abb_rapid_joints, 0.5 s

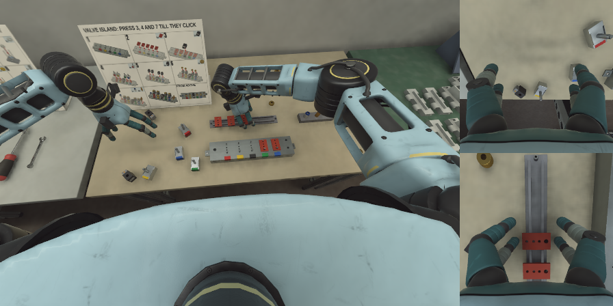R joints 80 12 -104 71 -107 94 63, 502 -117 29, 0 -43 -90, -100 0 0, 61, tips 19 -39 131, 19 38 131, -19 39 131, -19 -38 131. L joints 69 73 -73 118 83 -90 135, 412 295 124, 0 0 -100, 0 -100 0, 112, tips 19 66 131, 19 -66 131, -19 -66 131, -19 66 131. Torso joints 715. Base. Camera 112 -4 571, 39 -4 -92, -9 -100 0
T_ROB_R: MoveAbsJ [79.6,11.6,-103.8,71.4,-106.7,94.1,63.4], vmax, fine, tool0;
T_ROB_R: g_MoveTo 60.6;
T_ROB_R: Set_thumb [18.6,-38.5,130.9];
T_ROB_R: Set_index [18.6,38.3,130.7];
T_ROB_R: Set_middle [-18.6,38.5,131.4];
T_ROB_R: Set_ring [-18.6,-38.0,131.2];
T_ROB_L: MoveAbsJ [68.7,72.5,-73.4,118.4,82.7,-89.5,135.0], vmax, fine, tool0;
T_ROB_L: g_MoveTo 111.7;
T_ROB_L: Set_thumb [18.6,66.1,131.0];
T_ROB_L: Set_index [18.6,-66.2,131.0];
T_ROB_L: Set_middle [-18.6,-66.2,131.0];
T_ROB_L: Set_ring [-18.6,66.2,131.0];
Set_torso [714.9];
Set_base [0.0,0.0,0.0];

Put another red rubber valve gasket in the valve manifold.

T_ROB_R: MoveAbsJ [79.6,11.7,-103.8,71.5,-106.7,94.0,63.4], vmax, fine, tool0;
T_ROB_R: g_MoveTo 46.5;
T_ROB_R: Set_thumb [18.6,-30.2,131.0];
T_ROB_R: Set_index [18.6,30.6,130.7];
T_ROB_R: Set_middle [-18.6,30.7,131.4];
T_ROB_R: Set_ring [-18.6,-30.3,131.2];
Set_base [0.1,0.2,0.0];
